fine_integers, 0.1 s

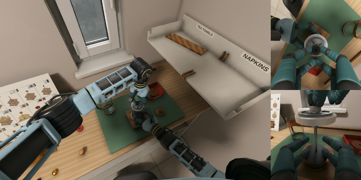R 452 -81 100, 85 48 -21, 50 -87 0, 31, tips 19 -23 131, 19 24 131, -19 23 131, -19 -25 131. L 470 -89 200, 1 0 -100, 64 77 0, 15, tips 18 16 131, 19 -15 131, -19 -6 128, -19 6 128. Base. Camera 122 -13 760, 59 -10 -80, -16 -99 0
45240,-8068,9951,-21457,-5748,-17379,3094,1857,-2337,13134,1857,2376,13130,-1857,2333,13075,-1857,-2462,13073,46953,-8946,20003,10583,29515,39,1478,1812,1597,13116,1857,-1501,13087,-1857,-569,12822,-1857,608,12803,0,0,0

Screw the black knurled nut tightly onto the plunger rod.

45156,-8148,8948,-21646,-5712,-17102,3101,1857,-2344,13131,1857,2422,13115,-1857,2417,13136,-1857,-2323,13023,46020,-9589,19961,19832,24294,9,10,1753,492,12715,2157,297,12285,-1857,258,12408,-1857,-198,12396,-2,-2,1
